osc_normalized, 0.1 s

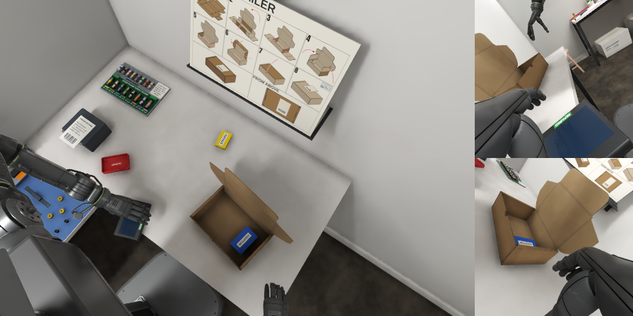R 343 -259 132, 13 11 -98, 74 65 17, 78, tips 12 -6 105, 18 85 106, 3 85 105, -11 85 102, -24 84 88. L 199 245 42, -1 -19 -98, -48 86 -16, 81, tips 13 30 91, 18 -108 92, 3 -108 92, -11 -109 89, -25 -103 72. Base. Camera 321 -158 1112, 26 27 -93, 72 -70 0

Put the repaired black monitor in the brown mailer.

[0.000, 0.000, 0.000, 0.000, 0.000, 0.000, -0.93, 0.000, 0.000, 0.000, 0.000, 0.000, 0.000, 0.000, 0.000, 0.000, 0.000, 0.000, 0.000, 0.000, 0.000, 0.000, 0.000, 0.000, 0.000, 0.000, 0.000, 0.000, -1.00, 0.000, 0.000, 0.000, 0.000, 0.000, 0.000, 0.000, 0.000, 0.000, 0.000, 0.000, 0.000, 0.000, 0.000, 0.000, 0.000, 0.000, 0.000]
